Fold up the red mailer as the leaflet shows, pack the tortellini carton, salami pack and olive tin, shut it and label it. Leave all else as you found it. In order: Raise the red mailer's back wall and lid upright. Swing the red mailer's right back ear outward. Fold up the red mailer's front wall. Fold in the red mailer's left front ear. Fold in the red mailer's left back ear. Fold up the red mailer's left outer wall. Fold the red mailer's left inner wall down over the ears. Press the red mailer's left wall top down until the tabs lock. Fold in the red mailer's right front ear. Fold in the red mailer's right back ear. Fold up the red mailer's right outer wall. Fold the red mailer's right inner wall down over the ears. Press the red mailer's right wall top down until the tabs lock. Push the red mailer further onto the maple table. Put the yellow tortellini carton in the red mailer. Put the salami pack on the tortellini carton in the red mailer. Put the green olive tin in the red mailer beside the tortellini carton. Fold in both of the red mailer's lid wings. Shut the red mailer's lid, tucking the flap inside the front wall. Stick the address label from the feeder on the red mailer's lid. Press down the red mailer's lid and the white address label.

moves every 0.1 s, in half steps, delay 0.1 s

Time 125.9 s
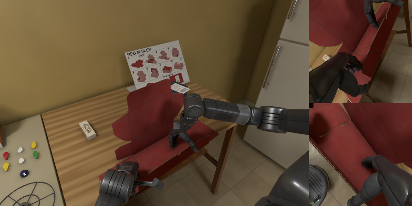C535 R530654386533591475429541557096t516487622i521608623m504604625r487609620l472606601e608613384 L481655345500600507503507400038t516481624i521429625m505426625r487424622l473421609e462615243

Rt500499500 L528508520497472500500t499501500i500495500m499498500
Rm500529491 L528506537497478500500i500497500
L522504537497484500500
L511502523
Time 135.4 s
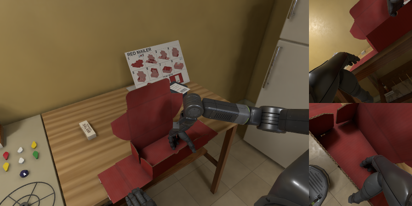C535 R529654387533591474429542556090t516494624i521596626m504601624r487595621l473595607e608613384 L489670331460569561537573442096t515513623i521393624m504393625r487392621l472394601e509631214

L496576510528502517500e478530555
L487554524524502513500
L477530537515500510500
L470514544508500506500
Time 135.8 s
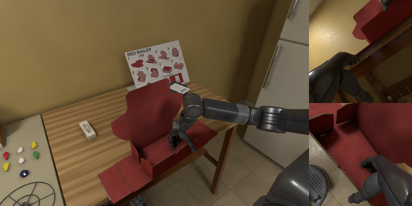C535 R529654387533591474429542556090t516494624i521596626m504600624r487595621l473595607e608613384 L487682335454551572528586457096t515513623i521393624m504393625r487392621l472394601e506638226

L473502541504500504500
L483486525
L494472508500500500500
L499464501
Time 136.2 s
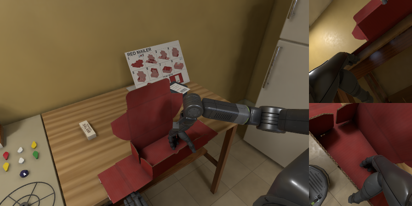C535 R529654387533591474429542556089t516494624i521596626m504600624r487595621l473595607e608613384 L482681341452547574525588460096t515513623i521393624m504393625r487392621l472394601e504639230

L499464501m500499500
L501468501
L504468504
L506468506499500499500m500497499
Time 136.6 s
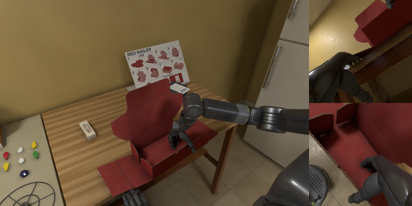C535 R529654387533591474429542556090t516494624i521596626m504600624r487595621l473595607e608613384 L482674341452547574525588460096t515513623i521393624m504394625r487392621l472394601e503637227

L507470507497500497500
L510470507493500496500e520498486
L513468507489500494500m500496499
L514464506485500490500
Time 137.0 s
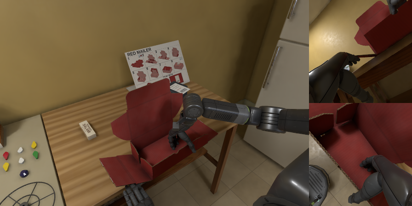C535 R529654387533591474429542556090t516494624i521596626m504600624r487595621l473595607e608613384 L484668342453551572528586457096t515513623i521393624m504393625r487392621l472394601e507637224

L513460504480502489500
L510458501477504486500m500499500
L510458499477506486500i501498499m500502500e541498485
L508470500485506490500e528498492
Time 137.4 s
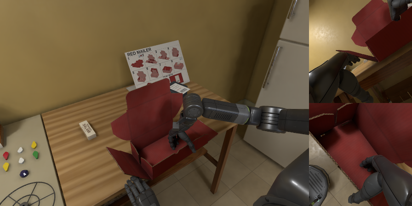C535 R529654387533591474429542556090t516494624i521596626m504600624r487595621l473595607e608613384 L487661342460566564535575444096t515513623i520394624m504390624r487392621l472394601e516636219

L504488501i501497499
hold
L500500503i501497499
Lt500499500i501500500l500501501
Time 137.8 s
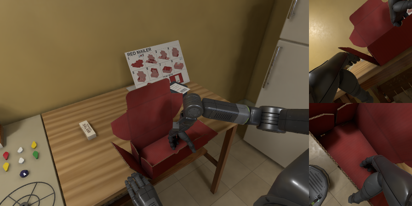C535 R529654387533591474429542556090t516494624i521596626m504600624r487595621l473595607e608613384 L488658341464570562536572440096t515513623i521393624m504392624r487392621l472394601e517636219

L496486504492502497500t500494502i500507502m500506501r500506501l500505503
L490468507482506490500t500489502i500512502m500511501r500511501l501509505
L487458507473512487500i500511500m500510501r500512500l501508504
L487456507469514486500t500490500i501506499m500511500r500511500l500506503
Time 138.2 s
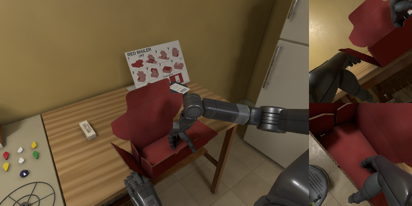C535 R529654387533591474429542556090t516494624i521596626m504601624r487595621l473595607e608613384 L486654342469576557537565433088t515505625i520405627m504400625r487401622l472400605e501633220

L487458507469514486500t500490500i501506499m500512500r500511500l500507503
L489460508469516486500t500490500i500503500m500511500r500505500l500508503
L490462510469520488500t500496500i500503500m500505500r500505500l500505502
L489466511470522490500t500497500i500503500m500503500r500503500l500504501
